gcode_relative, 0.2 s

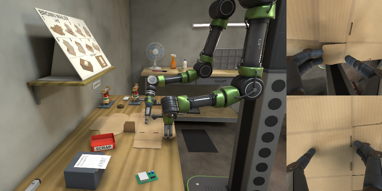R 527 -73 19, 13 -1 -99, -1 -100 1, 103, tips 0 -59 146, 12 58 147, -12 65 145. L 403 143 24, 0 -24 -97, -1 -97 24, 49, tips 0 33 129, 12 -33 131, -12 -33 131. Base. Camera 453 1032 498, 8 -96 -28, -100 -8 -1

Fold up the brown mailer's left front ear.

T1 G91 G1 X0.0 Y0.0 Z0.0 A0.0 B0.0 C0.0 S100.6
T2 G91 G1 X-0.9 Y-6.7 Z12.2 A0.0 B0.0 C0.0 S32.0
T2 M100 (index) 0.0 1.1 -1.0
T2 M100 (middle) 0.0 1.9 -0.7
